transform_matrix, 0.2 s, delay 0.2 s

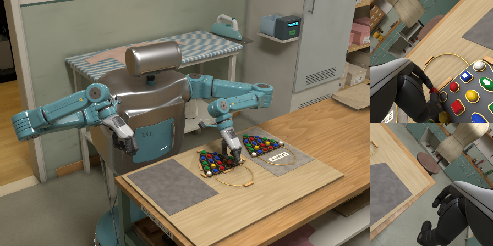R 450 -288 1026, 0 0 -100, 98 19 0, 21, tips 17 21 107, 17 72 108, 6 44 74. L 499 150 858, 1 0 -100, -100 -1 -1, 5, tips 18 -32 107, 18 -59 109, 6 -44 63. Base. Camera 1648 -902 1842, -72 52 -46, 58 82 1
right matrix: -0.195 0.981 0.001 0.450 0.981 0.195 0.003 -0.288 0.003 0.002 -1.000 1.026; gripper: 0.021; thumb: 0.017 0.021 0.107; index: 0.017 0.072 0.108; middle: 0.006 0.044 0.074
left matrix: 0.013 -1.000 0.011 0.499 -1.000 -0.013 -0.002 0.150 0.003 -0.011 -1.000 0.858; gripper: 0.005; thumb: 0.018 -0.032 0.107; index: 0.018 -0.059 0.109; middle: 0.006 -0.044 0.063
base: 0.000 0.000 0.000

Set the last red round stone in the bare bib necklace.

right matrix: -0.195 0.981 0.002 0.450 0.981 0.195 0.003 -0.288 0.002 0.002 -1.000 1.026; index: 0.017 0.071 0.108
left matrix: 0.014 -1.000 -0.003 0.491 -1.000 -0.014 0.000 0.146 0.000 0.003 -1.000 0.842; gripper: 0.000; thumb: 0.018 -0.036 0.104; index: 0.019 -0.051 0.105
